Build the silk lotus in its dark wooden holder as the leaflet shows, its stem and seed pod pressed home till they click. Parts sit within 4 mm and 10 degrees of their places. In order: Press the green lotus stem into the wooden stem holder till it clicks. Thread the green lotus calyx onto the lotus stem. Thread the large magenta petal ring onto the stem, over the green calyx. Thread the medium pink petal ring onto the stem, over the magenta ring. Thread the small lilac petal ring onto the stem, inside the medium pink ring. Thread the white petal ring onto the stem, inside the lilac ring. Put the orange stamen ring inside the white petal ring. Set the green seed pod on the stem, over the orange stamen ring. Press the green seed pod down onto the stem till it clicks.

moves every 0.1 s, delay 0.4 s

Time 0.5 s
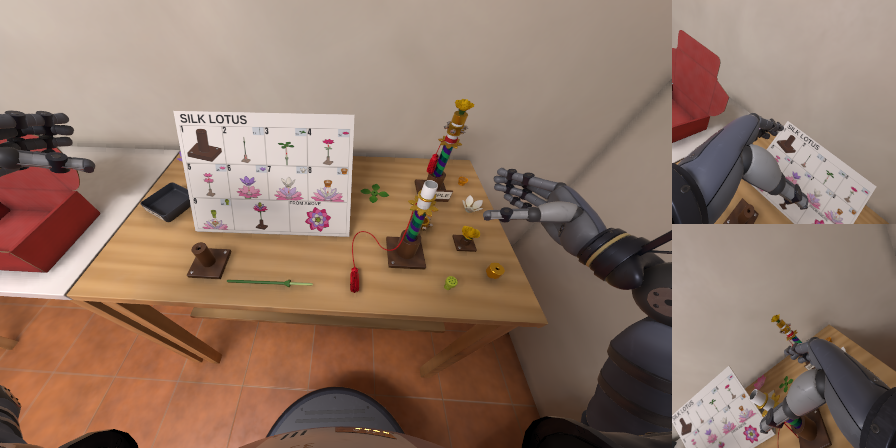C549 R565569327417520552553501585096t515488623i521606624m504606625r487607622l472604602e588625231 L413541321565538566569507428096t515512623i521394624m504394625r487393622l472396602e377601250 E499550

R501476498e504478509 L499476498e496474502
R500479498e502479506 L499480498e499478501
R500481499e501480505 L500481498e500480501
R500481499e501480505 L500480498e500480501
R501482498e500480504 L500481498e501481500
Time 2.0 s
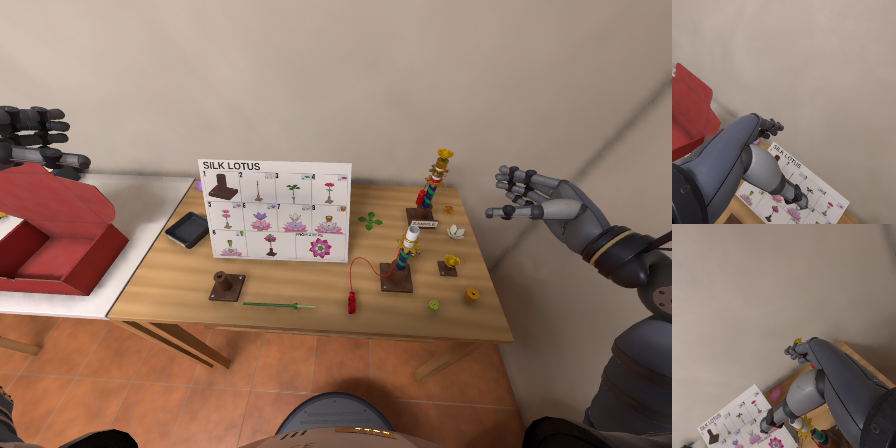C549 R565567327417520552553501585096t515488623i521606624m504606625r487607622l472604602e589625232 L413539320565538566569507428096t515512623i521394624m504394625r487393622l472396602e376599250 E499549

R500481498e501480506 L500481498e500480500
R500481498e501480506 L500481498e500480500
R500481499e501480506 L499481498e500480501
R501481499e501480506 L499481498e500480501
R501481498e501479506 L500480498e499479501
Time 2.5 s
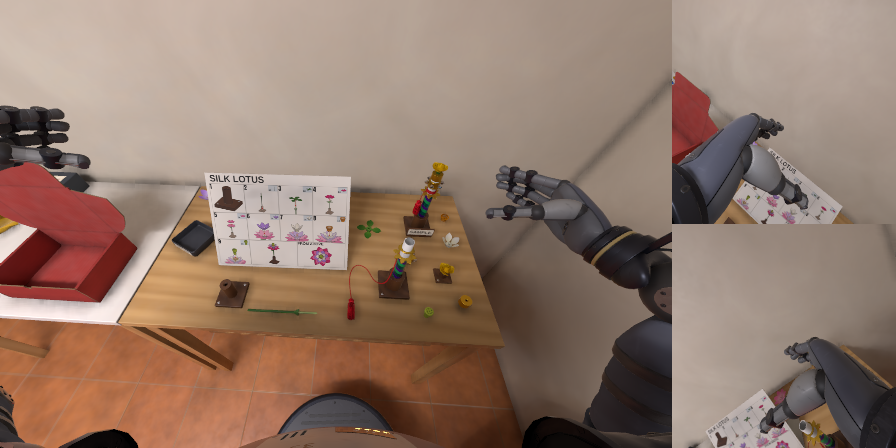C549 R565567327417520552553501585096t515488623i521606624m504606625r487607622l472604602e589625232 L413539320565538566569507428096t515512623i521394624m504394625r487393622l472396602e376599250 E499549

R501480498e501479506 L500480498e499478501
R500480498e502479506 L500480497e499478501
R500482498e501480505 L500481497e500481500
R500482498e501480506 L500481498e500480501
R501482498e500480506 L500482498e500481501
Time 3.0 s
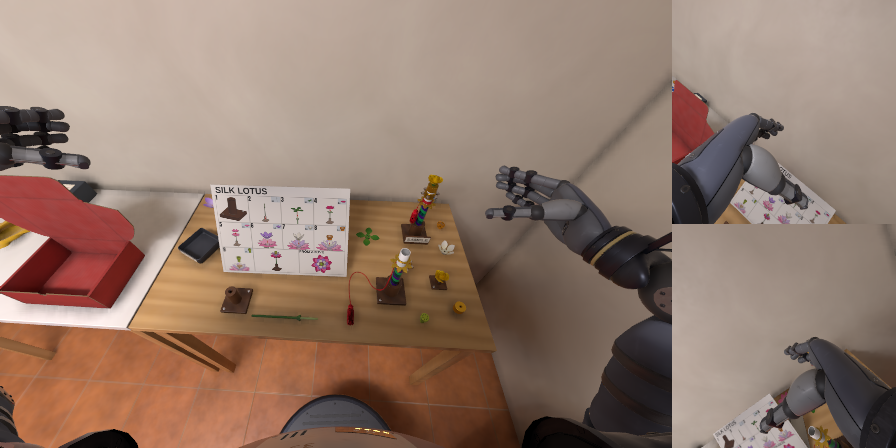C549 R565567327417520552553501585096t515488623i521606624m504606625r487607622l472604602e589625232 L413539320565538566569507428096t515512623i521394624m504394625r487393622l472396602e376599250 E499549

R501484498e499481504 L500484498e502483499
R501488498e497483502 L500488498e504488498
R500493498e498489503 L500492498e503492499
R500497498
hold
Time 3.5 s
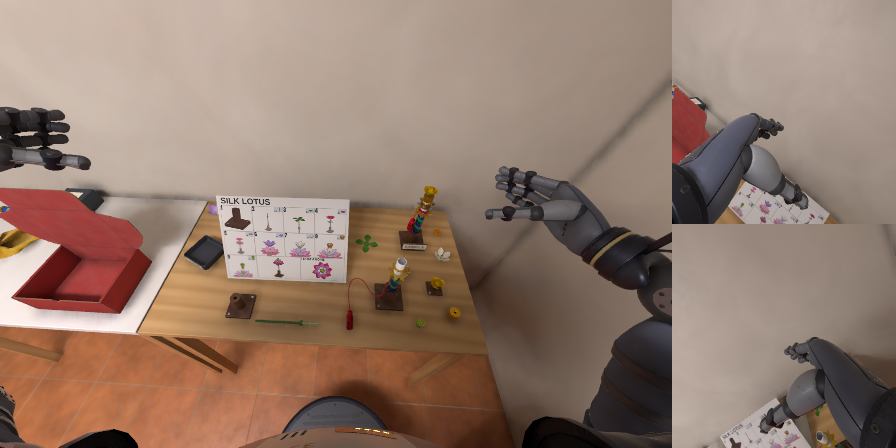C549 R565567327417520552553501585096t515488623i521606624m504606625r487607622l472604602e589625231 L413540320564538566569507428096t515512623i521394624m504394625r487393622l472396602e376600250 E499549

L499500498
hold
hold
hold
Lm500503500
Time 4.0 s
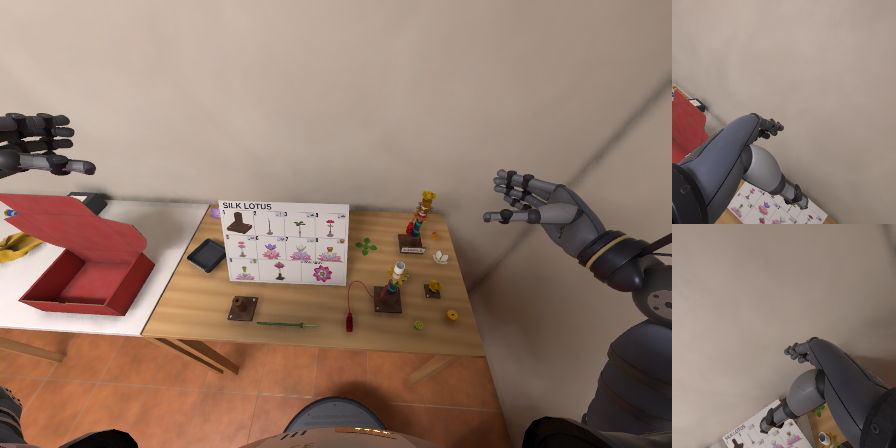C549 R565569327417520552553501585096t515488623i521606624m504606625r487607622l472604602e588624230 L413541320565538566569507428096t515512623i521394624m504394625r487393622l472396602e378600249 E499549

Li498500500m500520498r500513502l500503502
Li496500500m500547483r501546492l502524507
Li495500500m502554459r502560468l506556494
Lm502537455r502547450l507559464
Li498500500m502513469r502519457l504535454
Ll501507469
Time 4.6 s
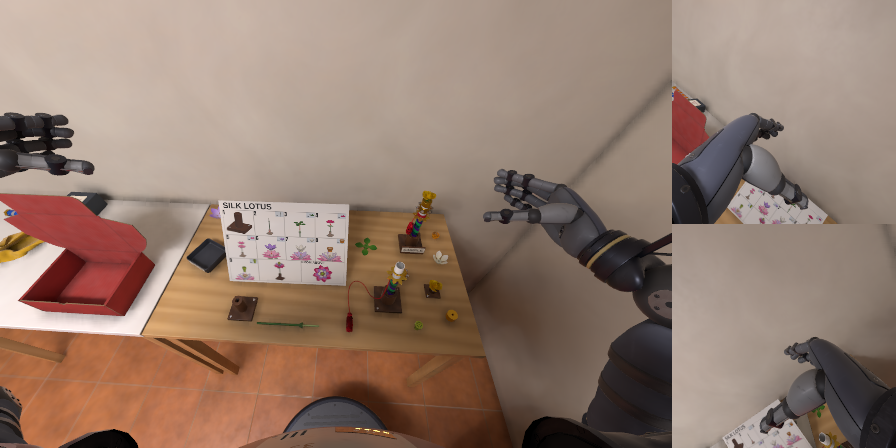C549 R565569327417520552553501585096t515488623i521606624m504606625r487607622l472604602e588624230 L413541320564538566569507428096t515512623i521394624m504401625r487397622l472396603e378600249 E499549

L500500498l500499487
Lt500499500i500502500r500500497
L501504502499500501500t500490501i500510501
L502508508498500502500t500486501i500513501
L503516518495500504500t500487499i500515494
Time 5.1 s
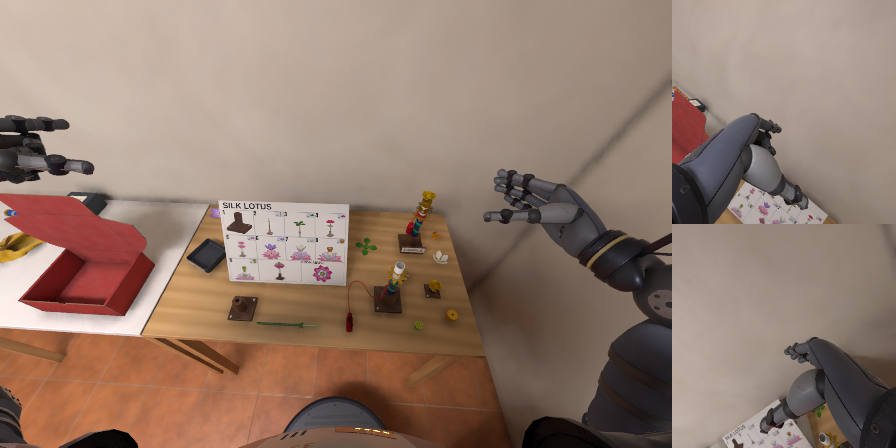C549 R565569327417520552553501585096t515488623i521606624m504606625r487607622l472604602e588624230 L413541320564538566569507428072t515512623i515395624m506456575r490460569l478462565e377600249 E499549

L505525529492501506500t500488493i500514487
L507532532491501507500t500487485i500512484
L508537530491501508500t500490485i501510489
L510541522491502509500t501489490i501510496
L512544514492504509500t501489495i501510499
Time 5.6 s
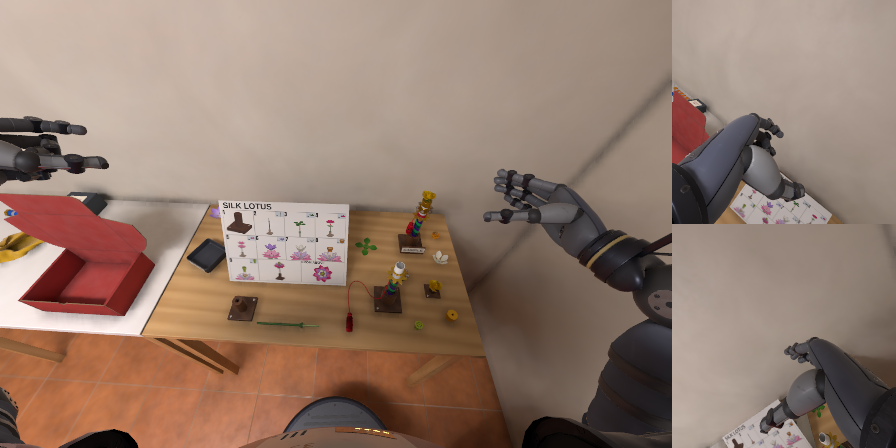C549 R565569327417520552553501585096t515488623i521606624m504606625r487607622l472604602e588624230 L414545325563543564569506428050t515498624i515410624m506456574r490460566l478461560e377599249 E499549

L513547507493505510500t501491498i501508500
L514549503494505510500t501491500i501505500
L514551501495505510500t501494500i501504500
L514551501494506510500t500501500i500503499l500500499
L514551502494506509500t500496497i502512495m500500498r500499498l501499498
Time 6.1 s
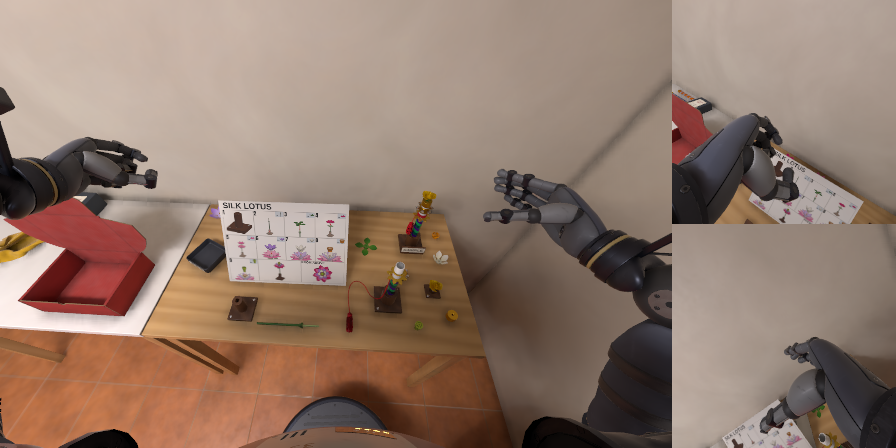C549 R565569327417520552553501584096t515488623i521606624m504606625r487607622l472604602e588624230 L419566339557563552565504424021t516479607i517430608m506456574r490460566l478461560e375597248 E499549

L514550502494505509500t500499500i500501500m500501500r500499500l501500500
L515550501494505510500t500499499i500501500
L514551501494506510500t500500501i499495502m500500501
L514550501495506510500
L515550499495506510500
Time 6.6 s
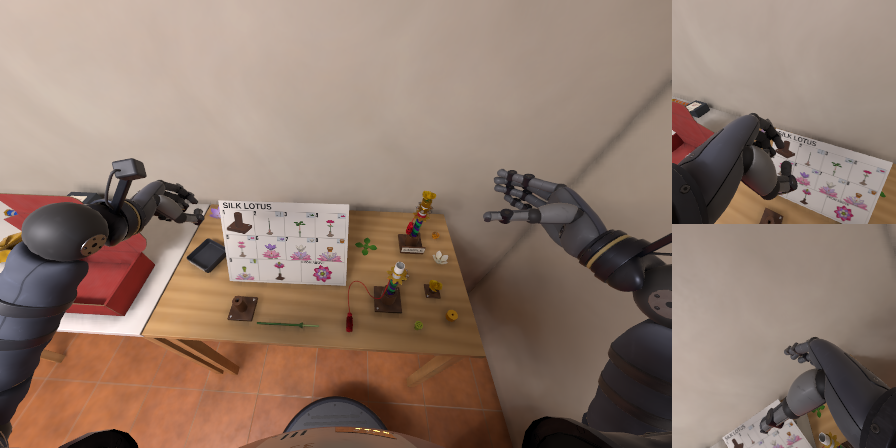C549 R565569327417520552553501585096t515488623i521606624m504606625r487607622l472604602e588624230 L426595341549578538555506417009t517472606i518439606m506456574r490460566l479461559e378603243 E499549

L516549497495506509500e513511508
L516549494495507509500
L516548491496508509500
L517547488497508509500
L517546485497509509500
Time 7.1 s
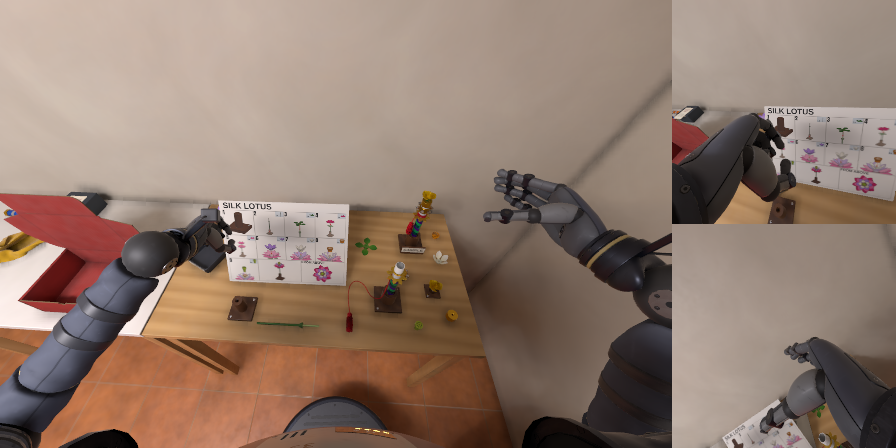C549 R565569327417520552553501585096t515488623i521606624m504606625r487607622l472604602e588624230 L434623342536590524544506411008t517470606i518437607m506457574r490460566l479461560e383608243 E499549

L518546482497510508500
L518546479497510508500
L518545478498511508500e511508499
L519545477498511507500e511507499
L519545477498511507500
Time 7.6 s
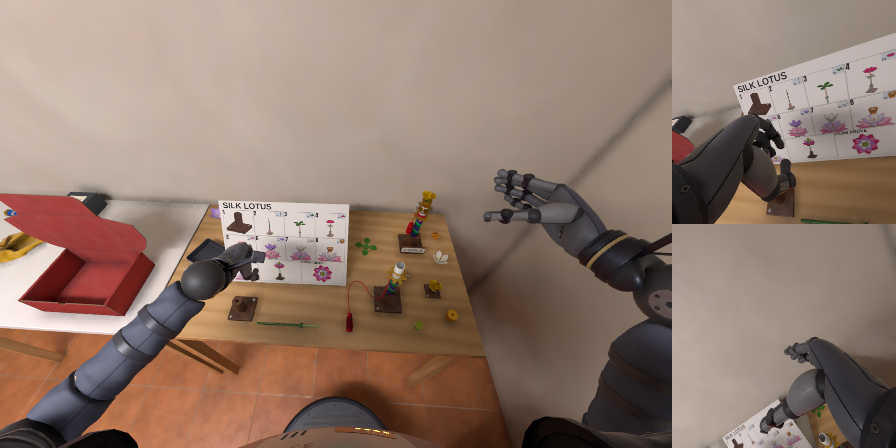C549 R565569327417520552553501585096t515488623i521606624m504606625r487607622l472604602e588624230 L443650337522597512529505404008t517469606i518437607m506457574r490460566l479461560e390614241 E499549

L518544477498511508500
L517542478498510507500
L514533483498508505500
L509522488499505504500
L505511493500503502500
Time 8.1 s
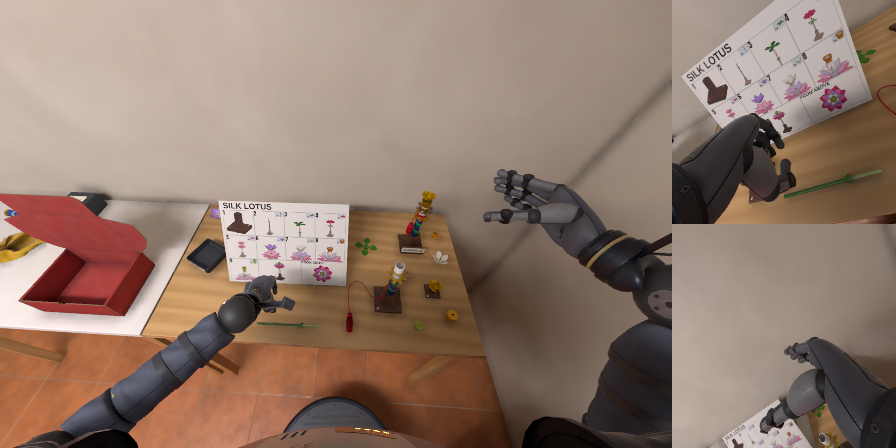C549 R565569327417520552553501585096t515488623i521606624m504606625r487607622l472604602e588624230 L453676325509599504507503400008t517469606i518437607m506457574r490460566l479461560e395619237 E499549

hold
L500501499
hold
hold
hold
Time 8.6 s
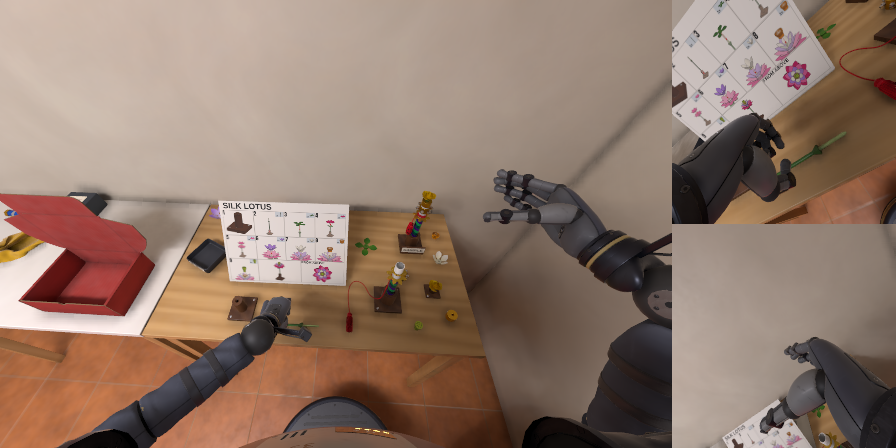C549 R565569327417520552553501585096t515488623i521606624m504606625r487607622l472604602e588624230 L459691317500600500494500400008t517469606i518437607m506457574r490460566l479461560e401622235 E499549

hold
L500501498
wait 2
L500503498
L500506498
L500511499
L500515499
L499517499
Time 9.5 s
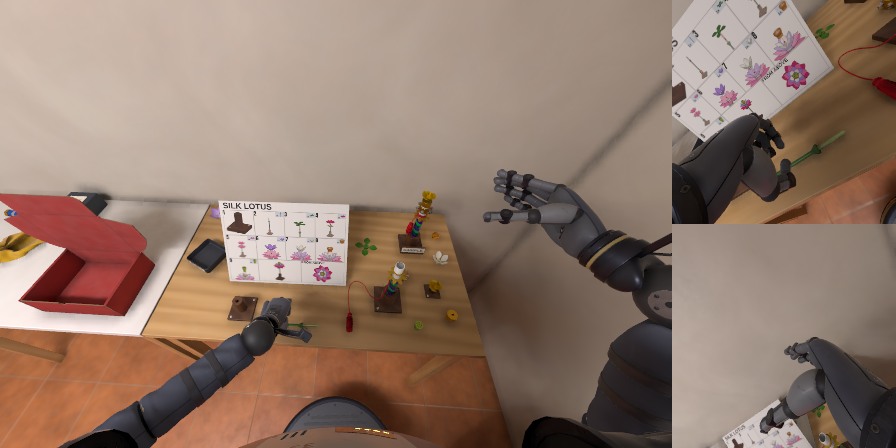C549 R565569327417520552553501585096t515488623i521606624m504606625r487607622l472604602e588624230 L459691317500600500494500400008t517469606i518437607m506457574r490460566l479461560e401622235 E499549

L499518499e507503509
L500518499e508504509
L500516499500499501500e509504508
L500512498e507503507
L500507499500500500500e505502506
